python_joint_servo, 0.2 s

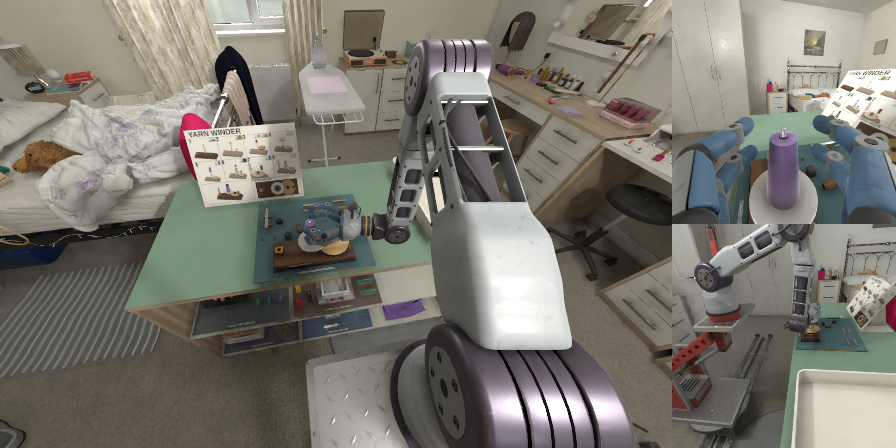R joints 10 62 123 -86 -90 83, 696 174 951, 25 97 -1, 97 -25 3, 65, tips 18 -40 146, 18 40 147, -18 40 147, -18 -40 147. Torso joints 488. Base. Head -10 49. Camera 248 176 1456, 65 -11 -75, -17 -98 0
arm.servo_j([0.176, 1.079, 2.151, -1.498, -1.566, 1.452])
arm.gripper.move(0.065)
arm.move_thumb(0.018, -0.040, 0.146)
arm.move_index(0.018, 0.040, 0.147)
arm.move_middle(-0.018, 0.040, 0.147)
arm.move_ring(-0.018, -0.040, 0.147)
torso.move(0.488)
base.move(0.000, 0.000, 0.000)
head.move(-0.176, 0.855)

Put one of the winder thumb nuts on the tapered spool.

arm.servo_j([0.160, 0.983, 2.231, -1.437, -1.552, 1.467])
arm.gripper.move(0.066)
arm.move_thumb(0.018, -0.041, 0.146)
arm.move_index(0.018, 0.041, 0.147)
arm.move_middle(-0.018, 0.041, 0.147)
arm.move_ring(-0.018, -0.041, 0.147)
head.move(-0.176, 0.857)
